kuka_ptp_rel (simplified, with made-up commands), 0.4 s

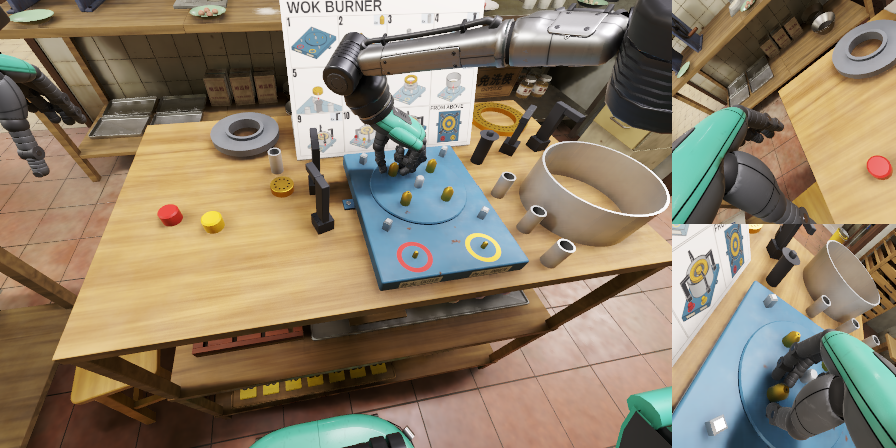R joints 113 24 -120 77 88 -100 144, 564 -210 55, -1 1 -100, -10 -100 -1, 24, tips 14 27 124, 24 66 125, 6 66 125, -10 42 59, -22 40 54. L joints 100 72 -78 111 71 -73 41, 542 298 178, 0 0 -100, -100 -1 0, 96, tips 15 12 123, 21 -106 124, 4 -106 125, -13 -107 122, -28 -104 102. Torso joints 220. Base. Head -10 42. Camera 147 -14 423, 61 -13 -78, -17 -99 3

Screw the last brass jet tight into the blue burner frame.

R: PTP_REL {A1 7.21, A2 13.84, A3 -4.88, A4 22.23, A5 -18.57, A6 21.34, A7 -29.14}
R: GRIP(24.5)
R: SET_index({index_x -1.0, index_y 0.7, index_z 0.0})
R: SET_ring({ring_x 0.1, ring_y 0.0, ring_z 2.9})
R: SET_little({little_x -0.1, little_y 0.0, little_z 1.4})
L: PTP_REL {A1 0.07, A2 -0.03, A3 0.05, A4 0.00, A5 0.03, A6 -0.10, A7 0.01}
